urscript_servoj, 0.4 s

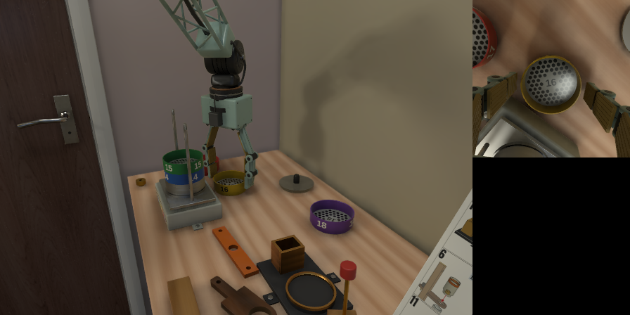R joints -51 72 54 0 55 17, 686 803 841, 0 -1 -100, 56 -83 0, 121. Torso joints 236. Camera 408 -43 1273, 31 87 -39, 94 -35 -3
servoj([-0.8871, 1.2611, 0.9366, -0.0028, 0.9521, 0.2994])
rq_move(80)
set_torso([0.236])

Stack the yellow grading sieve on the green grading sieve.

servoj([-0.8872, 1.2676, 0.9385, -0.0029, 0.9382, 0.2995])
